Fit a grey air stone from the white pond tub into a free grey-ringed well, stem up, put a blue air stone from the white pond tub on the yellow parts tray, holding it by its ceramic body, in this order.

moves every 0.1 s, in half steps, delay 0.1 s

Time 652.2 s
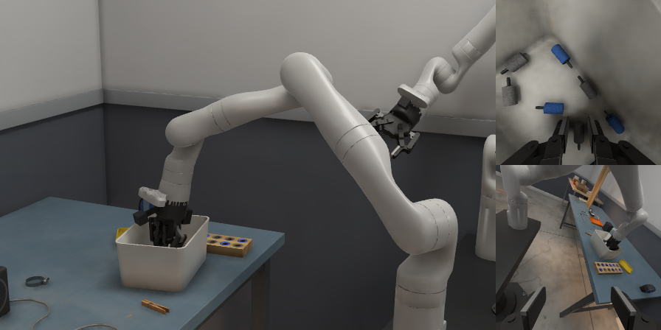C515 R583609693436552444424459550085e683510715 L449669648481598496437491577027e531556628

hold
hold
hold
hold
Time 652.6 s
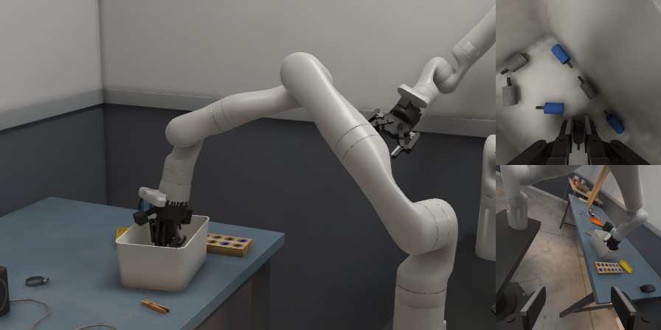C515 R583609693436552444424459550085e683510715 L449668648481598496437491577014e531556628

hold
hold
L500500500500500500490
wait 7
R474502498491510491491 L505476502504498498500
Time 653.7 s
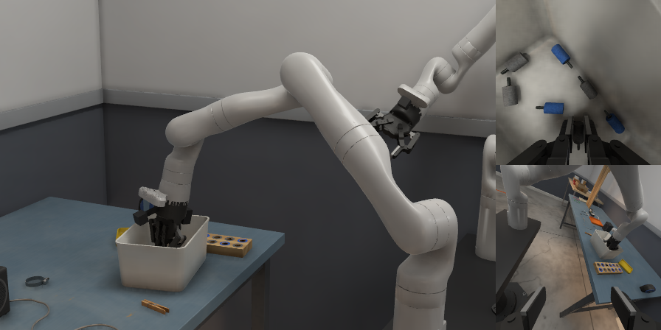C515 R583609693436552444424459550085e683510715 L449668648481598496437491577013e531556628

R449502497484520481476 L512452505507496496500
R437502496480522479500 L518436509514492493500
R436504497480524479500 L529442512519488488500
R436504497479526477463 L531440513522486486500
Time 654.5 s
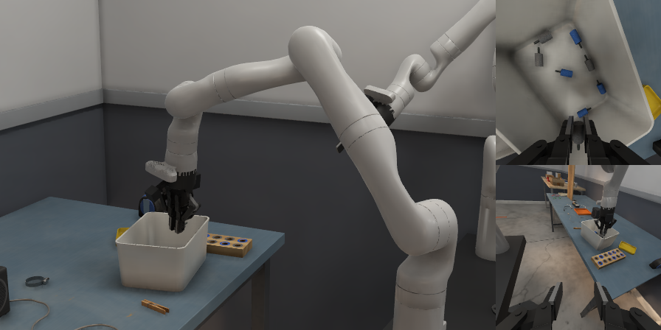C515 R565610691435556448432487572045e672511723 L460647653493598517425483564013e534539614

hold
hold
L503502501
R503500501500500500500e497498495
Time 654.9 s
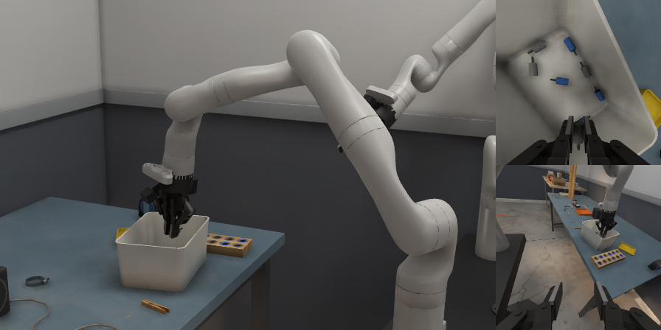C515 R566611691435556449431485571045e673511722 L455651651488599510429484569013e533543618

R501500502
hold
R500500500
hold
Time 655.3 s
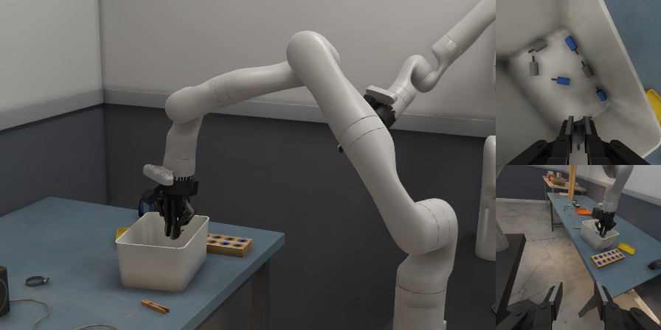C515 R566611692435556449431485571045e673510722 L455652651488599510429485569013e533543618

Re492496484
Re486494473
Re488494477
hold
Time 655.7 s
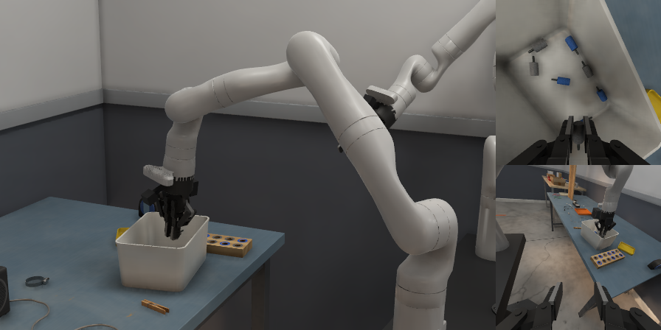C515 R566611691435556449431485571045e671510719 L455652651488599510429485569013e533543618

hold
hold
R486494482495510494482 L508482503502498499500
R472488467488518486500 L517464507505496497500
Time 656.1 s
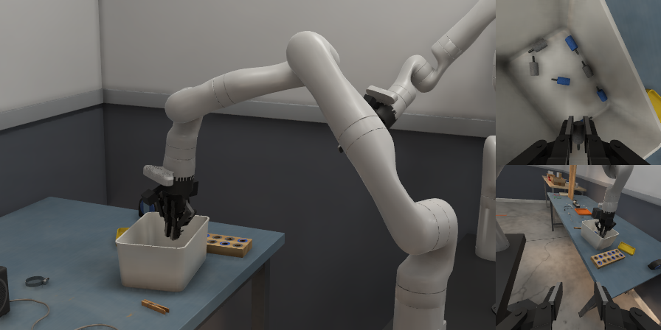C515 R566611691435556449431485571045e670509717 L455652651488599509429485569013e533544618

R465488462486520485500 L526456511511494495500
R461492473486522485500e485496472 L532468515512492489500
R461492473486522485500e484496472 L532468515516490487500
R460490475488522486500e486498482 L531464513516490487500
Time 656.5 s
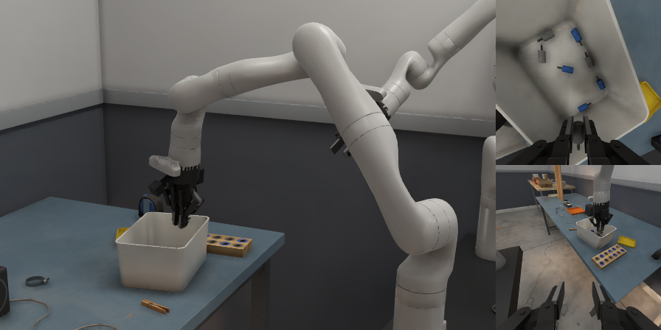C515 R559609685434558452441500581034e668508711 L461645653492598516425483565013e536538614

R459492481486522487500e484500499 L534470514516490487500
R457496486487522489500e478502509 L536476518514490488500
R457498491487520489500e474502511 L535476516513490486500
R459498490487520489500e471502508 L534474514513490486500
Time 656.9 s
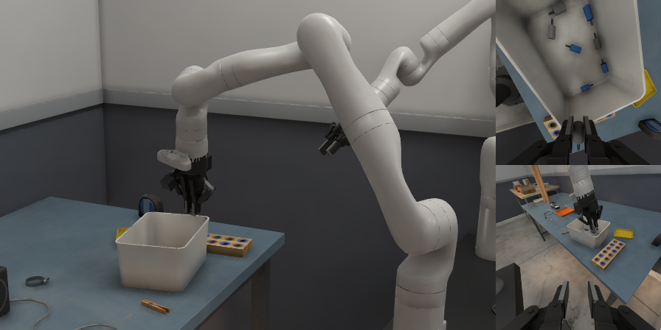C515 R549607680433561457456514589027e663508711 L468638657499596527419483556013e538533609

R455500492487522489500e470504507 L534478514513490486500
R454502494487522489500e465504507 L538478517513492486500
R453504500487522489500e462504504 L539480518513492486500
R455504500488520490500e462504500 L538480517515492486500
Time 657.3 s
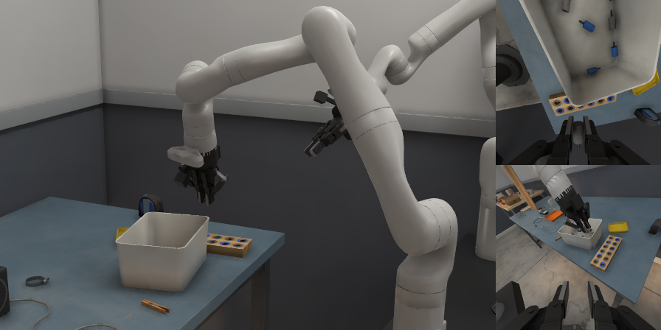C515 R539608678432563461472527592027e656509713 L476633660506593537414486549013e540530605

R451506501486522489500e457506495 L541482519514490484500
R437510503477526487500e441510494 L555484524517488480500
R425514507469530484500e428516492 L564484528519488477500
R416520512466534482500e419520487 L552498523515490481500
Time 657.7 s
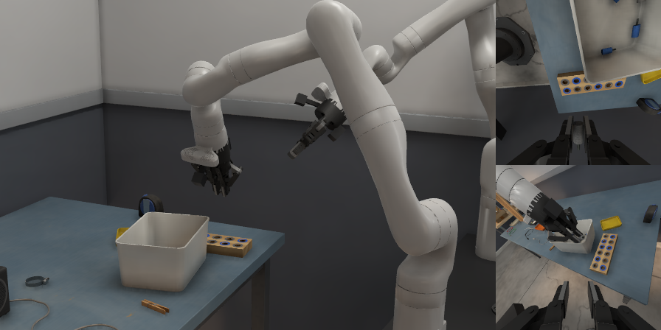C515 R527609679432564465491541591027e645511713 L486628665514587548409492540013e542526600

R409526511463536481500e411526480 L530512514508494489500
R408534509463536481500e408532482 L513516507
R414538504464534482500e415536492 L503508501502500499500
R437536496477524490500 L500500500
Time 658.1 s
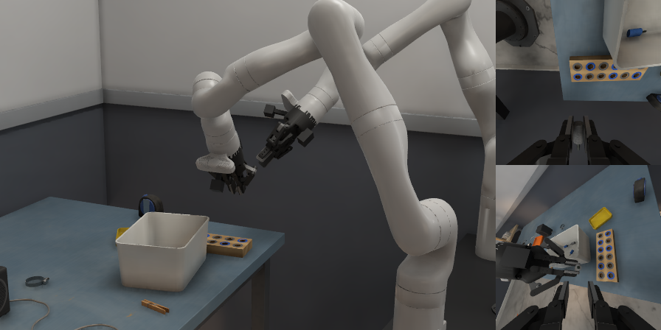C515 R508615681433565465522563574027e625517709 L494630669519581555406498535013e542525599

R466528491491510496500
R486514491
hold
hold
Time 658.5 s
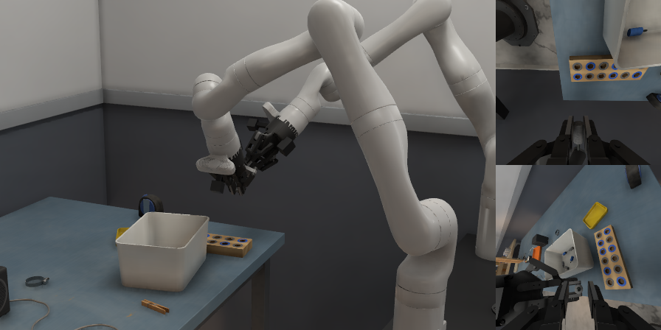C515 R499621679433565465533569564027e615522709 L494630669519581556406498535013e542525599

hold
hold
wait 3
R497504495
R497510490
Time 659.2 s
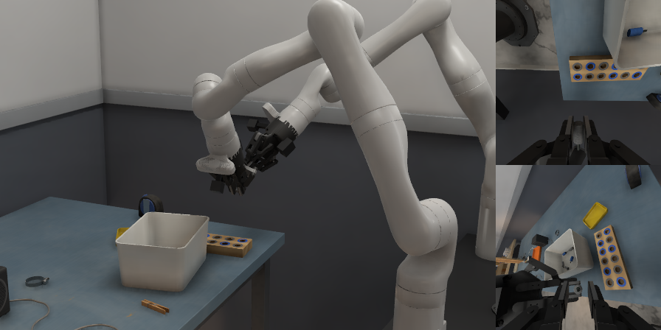C515 R499621679432565465533569564027e615522709 L494630669519581556406498535013e542525599

R494516485498500501500
R494518485
R494516488
R495510491
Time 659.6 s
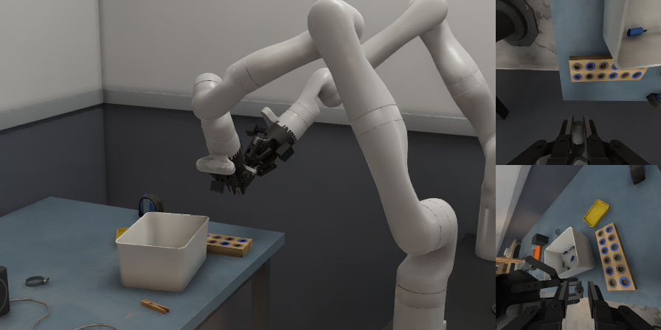C515 R498624677432564465533570564027e613523710 L494630669519581556406498535013e542525599

R497504495501500502500
hold
hold
R500498500500500500482
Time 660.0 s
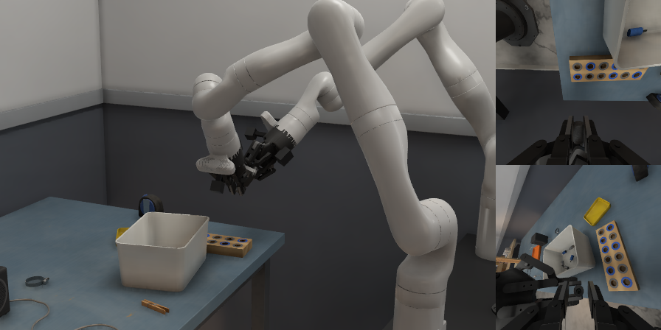C515 R497626675432564465532570564027e612524711 L494630669519581556406498535013e542525599

hold
hold
hold
hold
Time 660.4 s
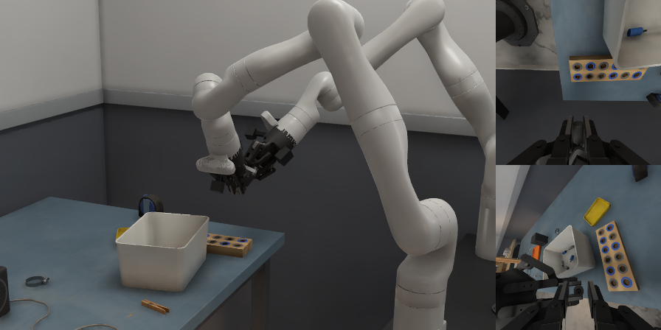C515 R497625675432564465532570564024e612524711 L494630669519581556406498535013e542525599

hold
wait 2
R498500501500500500490
hold
hold
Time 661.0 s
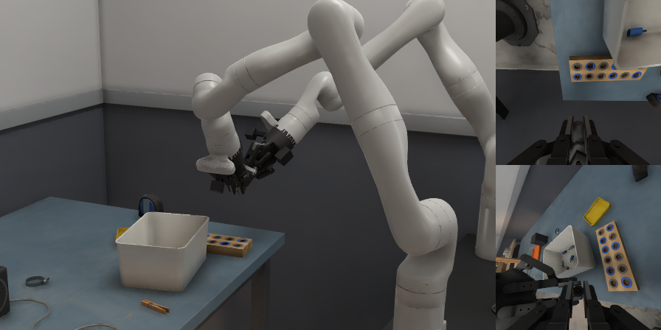C515 R497625675432564465532570564014e612524711 L494630669519581556406498535013e542525599

R500500500
hold
hold
L502500499500500500513
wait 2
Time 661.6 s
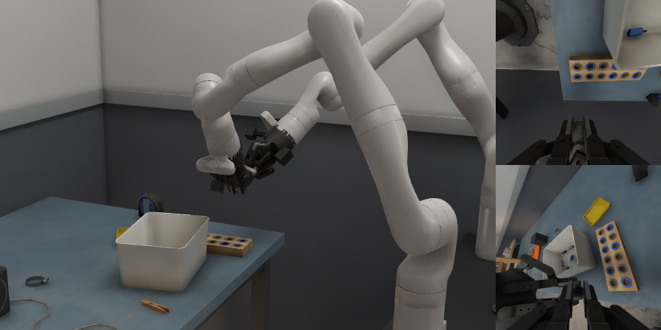C515 R497626675432564465532570564013e612524711 L494630668519581556406498535013e542525599

hold
hold
hold
R499500507 L491498491501502502500
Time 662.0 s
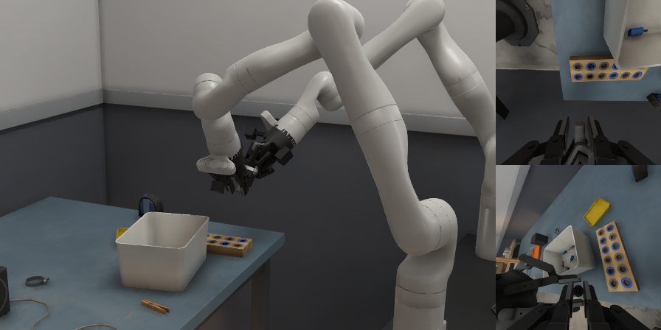C515 R497625675432564465532570564013e612524711 L495630669519581556406498535027e542525599

R498500519 L481496476500506504500
R492512524511494499500e491504487 L471496465500514513500
R485534519529484499500e475510459 L467496467501528524500e479494464
R482550509542478499500e465516441 L463500467503538532500e469492448
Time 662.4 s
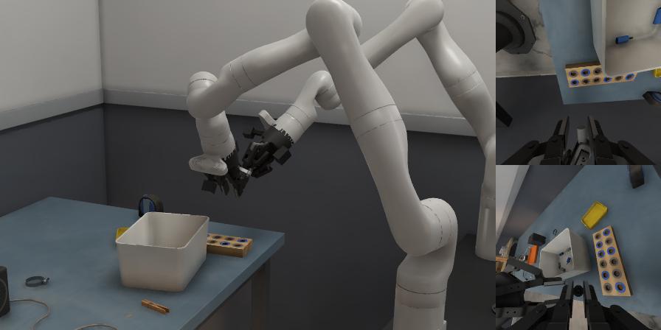C515 R496627679433566467530565570013e611524710 L490629663517582554410491543027e541525597

R480558508546476499500e462522430 L459502467502542535500e468494447
R479560506547474496500e459526424 L457504468501544538500e468498447
R483566502550472492500 L453506470501544538500e466500448
R485564501550470492500 L452508468500546538500e465504449
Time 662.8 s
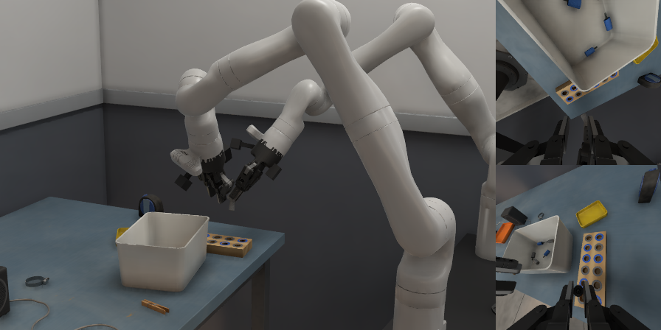C515 R491640681440577479514536592013e602529697 L481630656512585551435468569027e534524585

R489568501548468489500 L453512470499548537500e462508448
R495566503544470489500 L453512470498548535500e462512452
R496548500528480493500 L454518472496548536500e467514467
R497530499513492498500 L453516475496546536500
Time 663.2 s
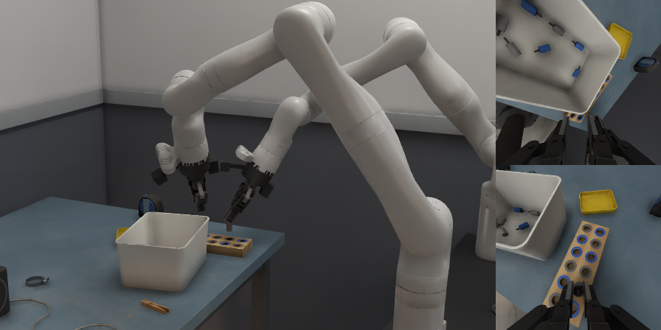C515 R489654681449586494493503600013e594539680 L470633649505589546476456587027e525526574

R499514503504498500500 L456520475494548532500
R502506499 L453524475492548533500
R501500497 L457528477492550533500
L460532478491550531500
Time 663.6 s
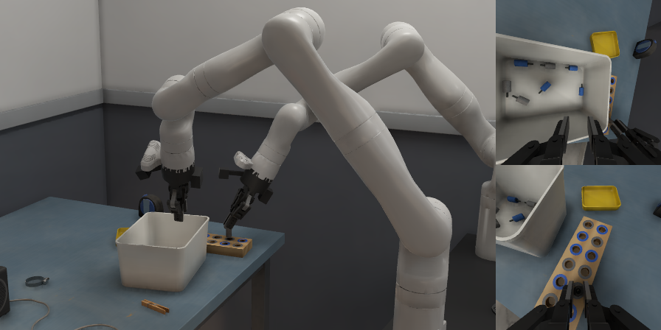C515 R489657682450586496491500600013e592541677 L460638644498591541521460589027e520529571

L460536478490550532500
L466540482490552532500
L472546485489552531500
L477548487488548529500
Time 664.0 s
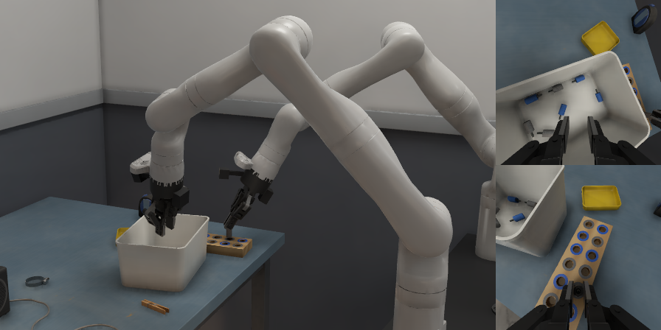C515 R489657681450586496491500600013e592541677 L452646639491593536563477574027e514533569

L488542495491534518500
L496532497496516509500
L499516498498506505500
hold
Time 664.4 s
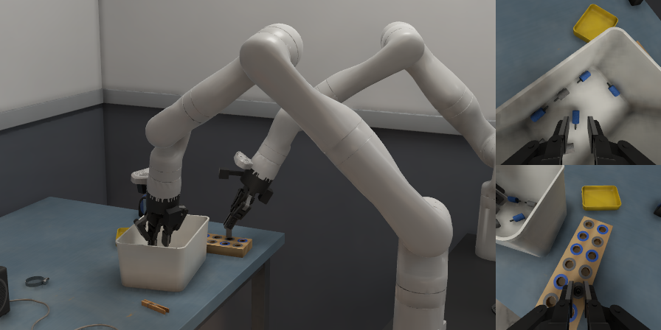C515 R489657681450586496491500600013e592541677 L449654638487594533580490560027e510537569

hold
hold
L500502500
hold
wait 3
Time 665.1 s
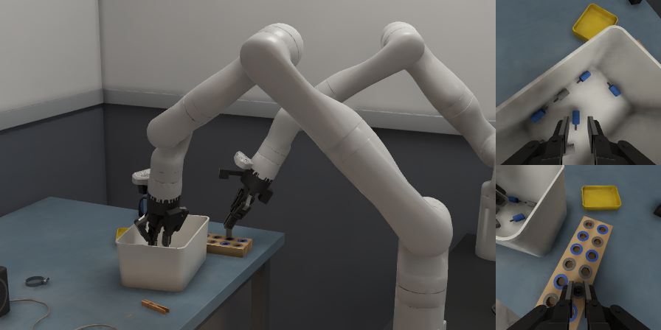C515 R489657681450586496491500600013e592541677 L449654638487593533580490559027e510536569

R502502499
R502506499
R502508499
R501508502
R500508500
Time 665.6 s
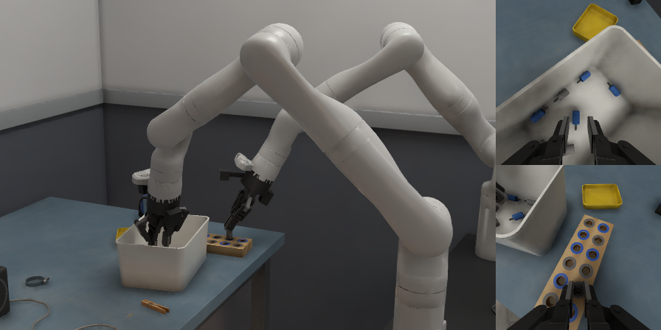C515 R489658681450586496491500600013e592541677 L449654638487593533580490559027e510536569

R500510500
R500512500
R500512500
R500510500
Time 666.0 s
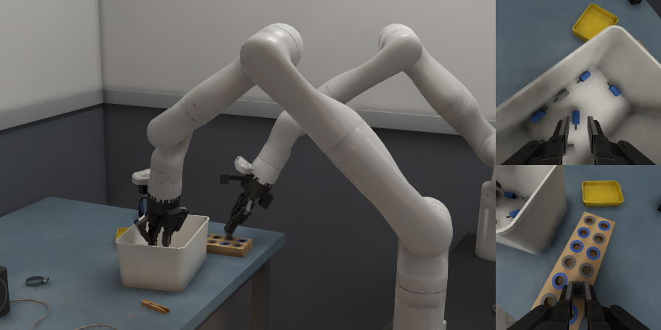C515 R489661681450586496491500600013e591542678 L449654638487593533580490559027e510536569

R500510500
R500512500
R500510500
hold
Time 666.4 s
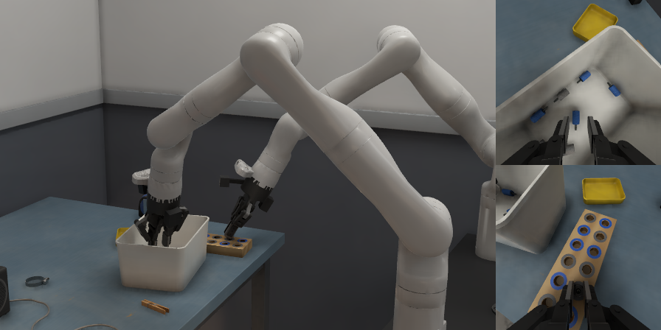C515 R489662681450586496491500600013e590543678 L449654638487593533580490559027e510536569

hold
R500500500
hold
hold
hold
R500500500500500500517
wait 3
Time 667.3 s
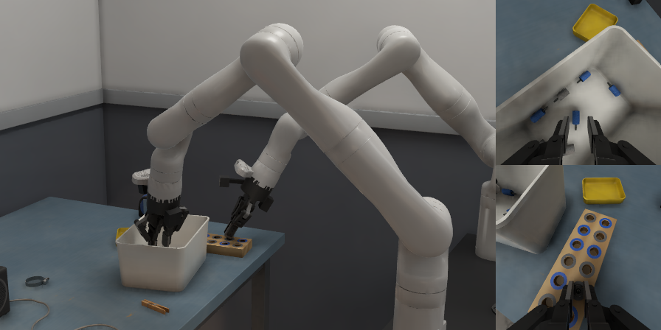C515 R489662681450586496491500600013e590543678 L449654638487593533580490559027e510536569

hold
hold
hold
hold
R507484501 L500514500
